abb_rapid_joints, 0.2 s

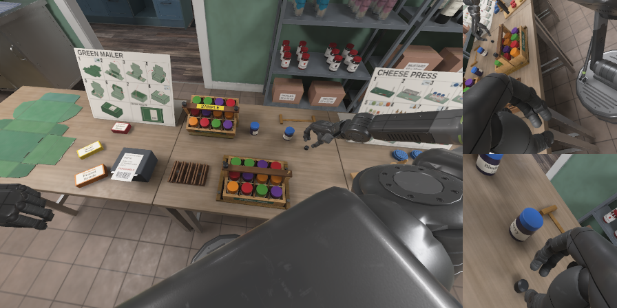R joints 61 100 -105 103 54 -9 36, 307 -544 872, 3 0 -100, 100 -6 3, 24, tips 15 28 124, 23 66 125, 7 66 125, -10 40 66, -21 39 59. L joints 115 75 -122 105 -48 77 90, 333 318 1048, 0 0 -100, 33 94 0, 10, tips 15 -34 125, 24 -60 125, 6 -59 125, -10 -40 66, -21 -39 59. Torso joints 379. Base. Head -27 56. Camera 54 -34 1459, 50 -25 -83, -45 -89 0
T_ROB_R: MoveAbsJ [60.9,99.6,-104.5,102.5,54.5,-9.4,36.2], vmax, fine, tool0;
T_ROB_R: g_MoveTo 23.5;
T_ROB_R: Set_thumb [14.8,27.8,124.1];
T_ROB_R: Set_index [23.5,66.4,125.3];
T_ROB_R: Set_middle [6.8,66.2,125.1];
T_ROB_R: Set_ring [-10.3,40.1,66.0];
T_ROB_R: Set_little [-21.2,39.5,59.1];
T_ROB_L: MoveAbsJ [114.6,74.6,-122.5,104.5,-48.2,77.0,90.4], vmax, fine, tool0;
T_ROB_L: g_MoveTo 10.4;
T_ROB_L: Set_thumb [15.0,-33.8,124.6];
T_ROB_L: Set_index [24.0,-59.5,125.0];
T_ROB_L: Set_middle [6.1,-59.0,125.3];
T_ROB_L: Set_ring [-9.9,-40.4,65.9];
T_ROB_L: Set_little [-21.5,-39.2,59.4];
Set_torso [379.3];
Set_base [0.0,0.0,0.0];
Set_head [-27.0,56.0];

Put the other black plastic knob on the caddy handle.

T_ROB_R: MoveAbsJ [63.7,99.8,-107.0,102.9,50.0,-10.1,40.3], vmax, fine, tool0;
T_ROB_R: g_MoveTo 23.9;
T_ROB_R: Set_thumb [14.8,27.3,124.6];
T_ROB_R: Set_index [23.4,66.5,125.3];
T_ROB_R: Set_middle [6.8,66.1,125.5];
T_ROB_R: Set_ring [-10.4,40.2,66.1];
T_ROB_R: Set_little [-20.8,39.5,59.1];
T_ROB_L: g_MoveTo 10.3;
T_ROB_L: Set_thumb [15.0,-34.7,124.5];
T_ROB_L: Set_middle [6.1,-58.9,125.3];
T_ROB_L: Set_little [-21.3,-39.2,59.3];
Set_base [0.1,0.0,0.0];
